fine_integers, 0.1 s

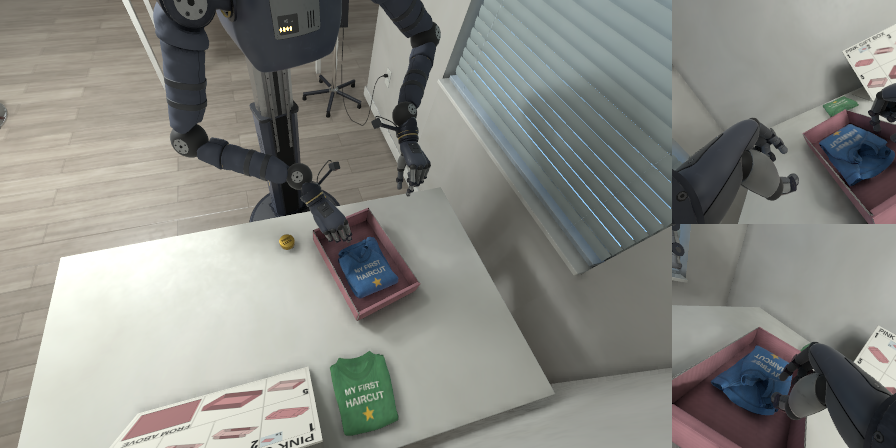R 485 -57 884, 33 22 -92, 94 2 34, 10, tips 15 29 125, 15 64 125, 6 44 75, -10 41 66, -21 39 60. L 474 156 967, 38 -32 -87, -89 15 -44, 20, tips 15 -21 124, 15 -70 125, 6 -44 74, -10 -40 66, -21 -39 60. Base. Camera 840 -350 1677, -43 31 -85, 52 85 5
48488,-5709,88439,20537,21791,6026,951,1511,2943,12456,1550,6413,12508,639,4373,7473,-969,4079,6604,-2139,3893,5997,47369,15628,96655,-18360,22992,-7654,2046,1491,-2143,12444,1543,-7023,12535,600,-4357,7442,-1023,-4020,6622,-2144,-3894,5981,0,0,0

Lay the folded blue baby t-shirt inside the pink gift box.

48677,-5839,88415,20332,22219,5975,956,1522,2866,12387,1526,6466,12505,643,4393,7448,-972,3977,6604,-2081,3866,5969,47511,13755,95555,-18040,23730,-7496,1195,1497,-2765,12442,1534,-6584,12525,593,-4377,7446,-1030,-4035,6610,-2069,-3908,5999,1,0,-5
